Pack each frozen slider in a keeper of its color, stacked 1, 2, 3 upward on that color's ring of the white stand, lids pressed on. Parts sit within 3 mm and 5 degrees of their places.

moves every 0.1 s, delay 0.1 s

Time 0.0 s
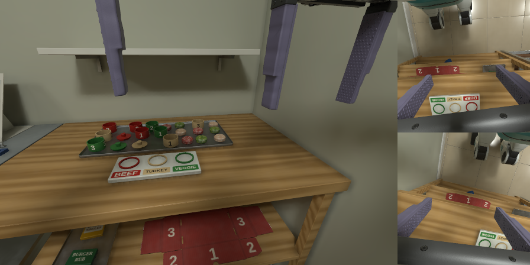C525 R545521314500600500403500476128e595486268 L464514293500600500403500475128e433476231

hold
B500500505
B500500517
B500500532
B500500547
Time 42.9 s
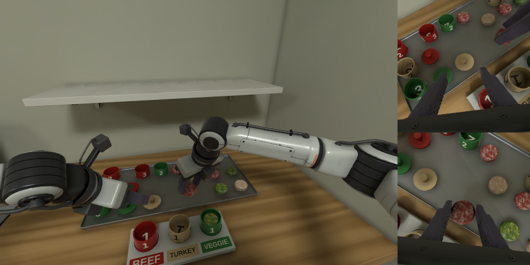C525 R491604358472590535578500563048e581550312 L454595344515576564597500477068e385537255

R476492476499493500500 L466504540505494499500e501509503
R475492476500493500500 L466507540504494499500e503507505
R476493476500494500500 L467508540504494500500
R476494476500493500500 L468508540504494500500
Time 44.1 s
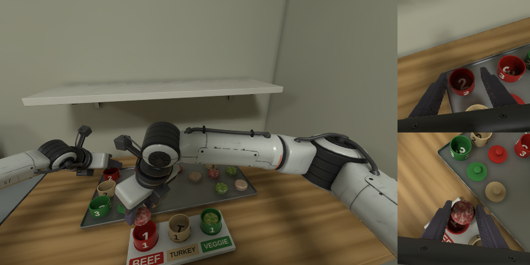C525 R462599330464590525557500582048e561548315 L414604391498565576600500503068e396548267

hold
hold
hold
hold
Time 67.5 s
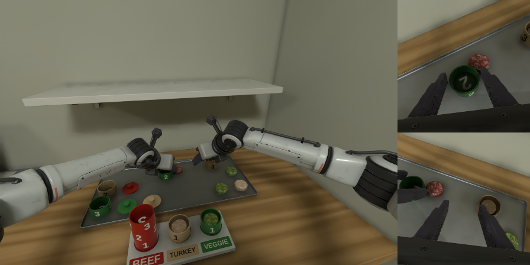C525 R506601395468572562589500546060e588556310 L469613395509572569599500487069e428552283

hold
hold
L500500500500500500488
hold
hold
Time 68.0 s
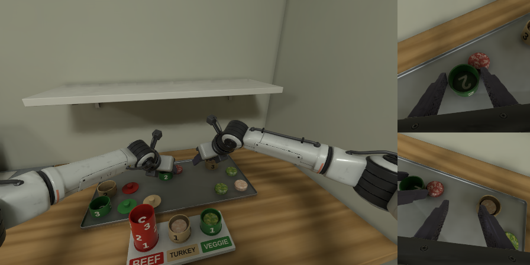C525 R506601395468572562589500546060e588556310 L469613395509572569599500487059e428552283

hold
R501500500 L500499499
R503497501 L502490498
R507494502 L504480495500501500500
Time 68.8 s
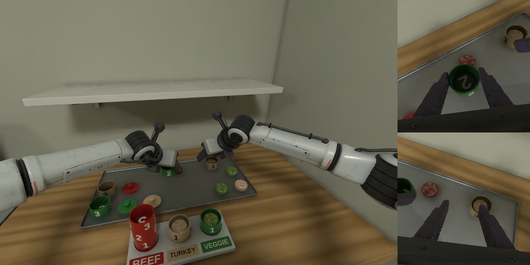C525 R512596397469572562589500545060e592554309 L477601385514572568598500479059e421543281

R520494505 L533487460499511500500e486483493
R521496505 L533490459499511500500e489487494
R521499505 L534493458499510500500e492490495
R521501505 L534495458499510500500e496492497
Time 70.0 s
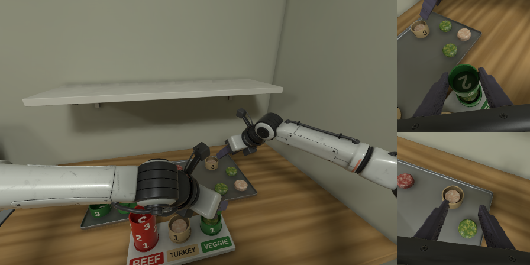C525 R530597402469572562589500545060e601555304 L514597339540572557582500443059e417536278

L500500500499501500500
hold
hold
L498502497
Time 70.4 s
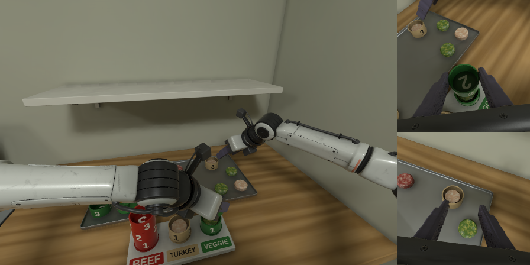C525 R530598401469572562589500545060e601555304 L514597339540572556581500442059e416536278

L496505494e495500498
L496507495e495500498
L497507497
L499506498
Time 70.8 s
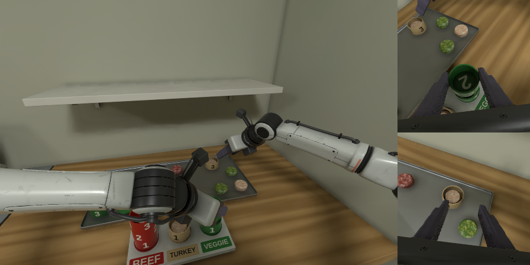C525 R530597401469572562589500545060e601555304 L513600337540572556581500442059e415536278

L499506499
L500506500
L500506500501499500509
hold
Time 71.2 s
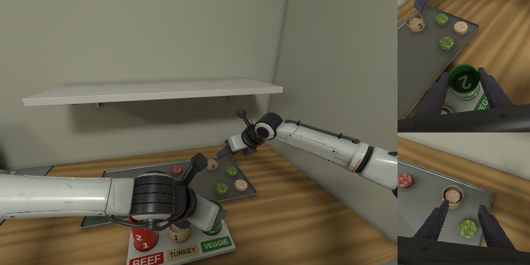C525 R530597401469572562589500545060e601555304 L512602337540572557582500443059e415538278

L500501499500500500500
L500501500
hold
hold
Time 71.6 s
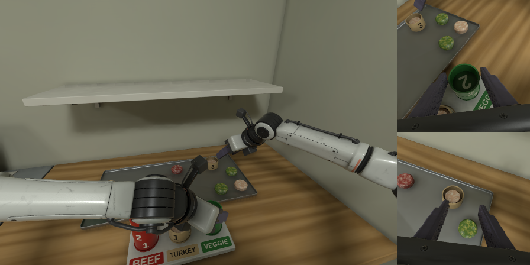C525 R530597401469572562589500545060e601555304 L512603337540572557582500443068e415538278

R499499500 L500498500
R494497500 L500489500
R487495501e492493505 L499478500
R480494501e487495507 L495469501499499500500
R475494501e483496509 L489466504499498500500
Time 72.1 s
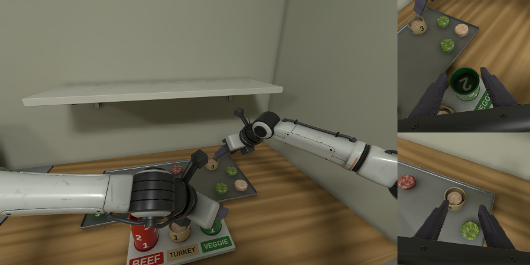C525 R526596402469572562589500545060e598553306 L512596337540572557582500443068e414533277

R472498501 L473476511499495501500
R469499502 L457491516498492501500e480493487
R467501502 L450500519497490501500e478497487
R469503502 L449506519497490502500e480501488
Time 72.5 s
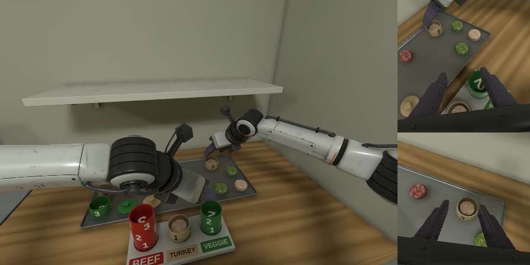C525 R513595402469572562589500545060e588552310 L498588342534574559587500450068e406529271

R470506502 L451509519497490502500e483504490
R469507502 L451510519497490502500e483506490
R469508501 L450511518497490501500e486504491
R470509501 L450512518497490501500
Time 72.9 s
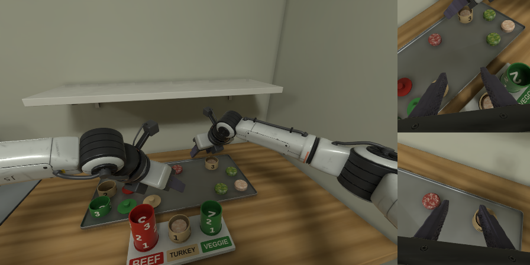C525 R501597403469572562589500545060e579553313 L479591349524577559593500462068e400531268

R470510502 L452511518497490501500
R470510502 L452513518497490501500
R471510501 L451512518497491501500
R474509501 L451512518497491501500
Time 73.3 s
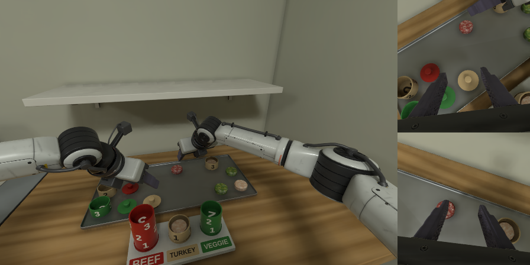C525 R486602404469572562589500545060e564555314 L455597358514580558598499478068e394535264

R479507501 L452512517497490501500
R484505501 L452512517497490501500
R491503500 L453511517497491501500
R497501500 L457509516498491501500
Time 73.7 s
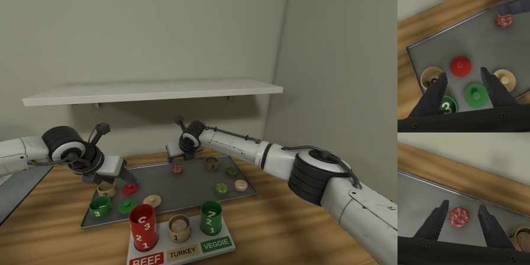C525 R478605404469572562589500545060e556556314 L434603366505583555600499492068e393539264

L466507513498493500500e503502503
L474505510499495500500
L486502506500497501500
L496501501
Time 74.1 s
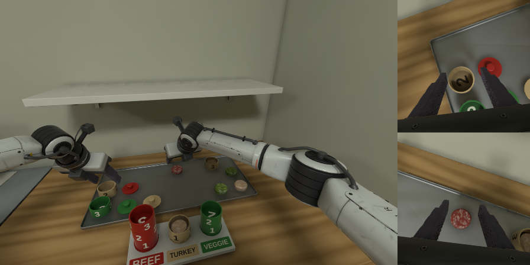C525 R478605404469572562589500545060e556556314 L420606371500585553600499502068e394540265

hold
hold
R500508500
R499516500
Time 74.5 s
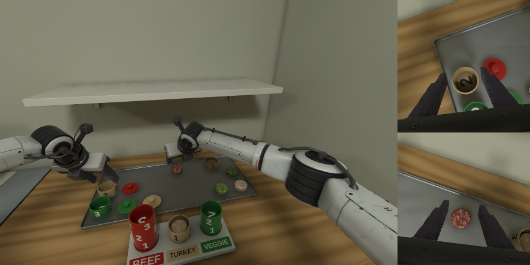C525 R478605404469572562589500545060e557556314 L419606371499585553600500502068e394540265

R499520500
R500518500
R500514499
R500510499
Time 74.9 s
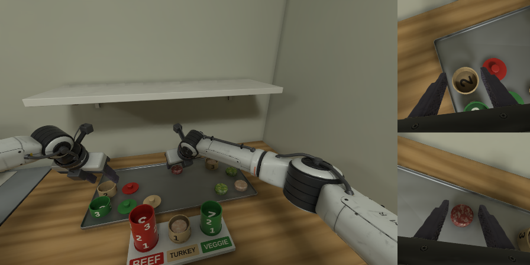C525 R478613404469572562589500545060e556561313 L419606371499585553600500502068e394540265

hold
hold
hold
R500500500500500500484
hold
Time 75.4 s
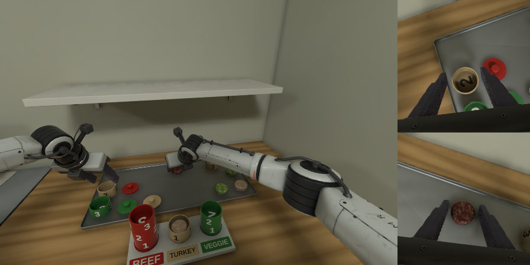C525 R478615404469572562589500545060e556561313 L419605371499585553600500502068e394540265

hold
hold
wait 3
R500500500500500500495
R499495499500499500500
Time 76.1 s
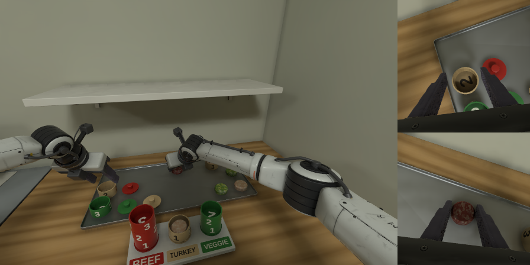C525 R478615404469572562589500545048e556561313 L419606371499585553600500502068e394540265

R499485495
R498477487500498500500 L500500500
R496474476500495500500
R493474466500493500500
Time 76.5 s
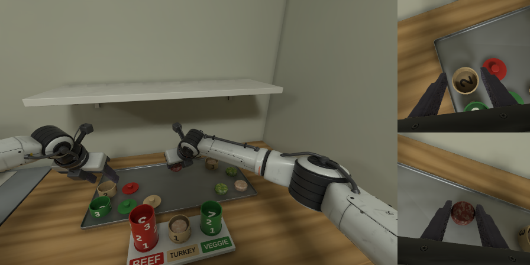C525 R476607398466572561587500549048e561558314 L419606371499585553600500502068e394540265

R492474459499492500500
R491476456499492500500e520487500
R491477454499492500500e519487499
R491479453499491500500e515490499
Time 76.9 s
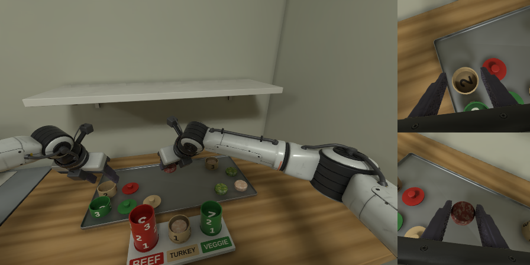C525 R473596379459572557581500558048e570553314 L419606371499585553600500502068e394540265

R490480453499491500500e512489499
R490482452499491500500e510490499
R491484451500490500500
R490484451500490500500
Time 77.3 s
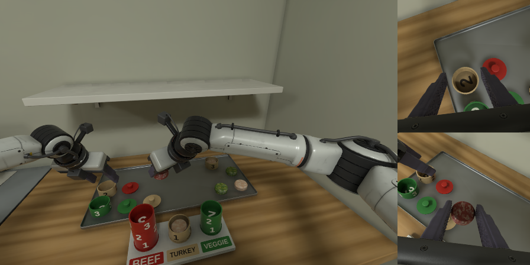C525 R469587358452571551572500569048e576549313 L419605371499585553600500502068e394540265

R490487450499491500500
R490490451499491500500
R491494452499491500500
R492498458500492500500
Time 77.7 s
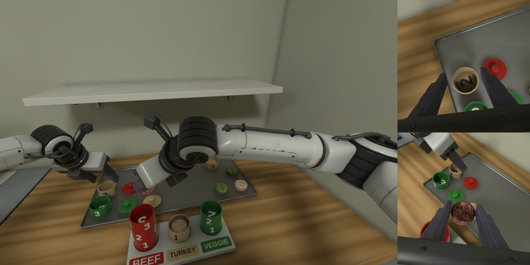C525 R465583337446572543562500578048e576546313 L419605371499585553600500502068e394540265

R493500467500493500500
R495502479
R498501491499498500500
hold
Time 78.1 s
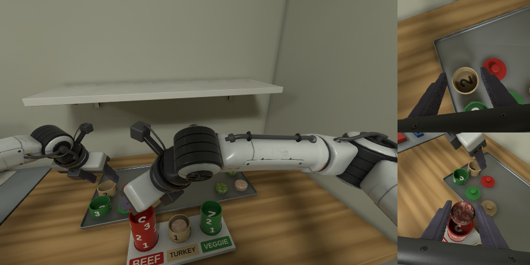C525 R463583327443572540557500582048e575546314 L419605371499585553600500502068e394540265

hold
hold
hold
R503502498 L500505501
R507504495 L501510501
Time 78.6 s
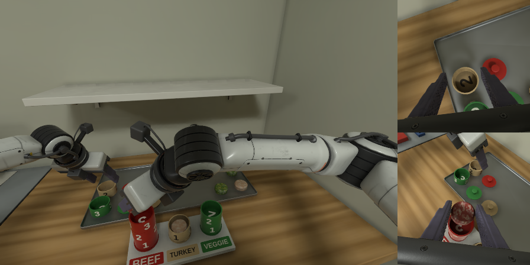C525 R463583327443572539557500582048e576546313 L419605371499585553600500502068e394540265

R507507495 L501513501
R505508497 L500512501
R502509498 L500512500
R500510499 L500510500
